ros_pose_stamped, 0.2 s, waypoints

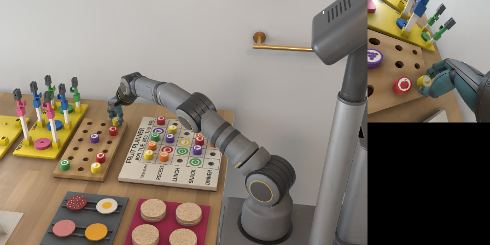R 585 -384 45, 0 0 -100, 72 -70 0, 25, tips 13 20 104, 20 58 105, 5 58 105. Base. Camera 119 970 984, 14 -82 -56, -99 -16 -1
pose: {position: {x: 0.5846, y: -0.3842, z: 0.0455}, orientation: {x: -0.921, y: -0.390, z: -0.001, w: 0.001}}
gripper: {position: 0.0253}
thumb: {thumb_x: 0.0127, thumb_y: 0.0199, thumb_z: 0.1043}
index: {index_x: 0.0200, index_y: 0.0577, index_z: 0.1055}
middle: {middle_x: 0.0052, middle_y: 0.0579, middle_z: 0.1053}
base: {forward: 0.0000, left: 0.0000, turn_left: 0.000}

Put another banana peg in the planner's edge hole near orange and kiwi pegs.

pose: {position: {x: 0.5755, y: -0.3852, z: 0.0750}, orientation: {x: -0.921, y: -0.390, z: -0.002, w: 0.000}}
gripper: {position: 0.0091}
thumb: {thumb_x: 0.0137, thumb_y: 0.0289, thumb_z: 0.1023}
index: {index_x: 0.0201, index_y: 0.0527, index_z: 0.1045}
middle: {middle_x: 0.0052, middle_y: 0.0553, middle_z: 0.1038}
base: {forward: 0.0000, left: 0.0001, turn_left: 0.000}
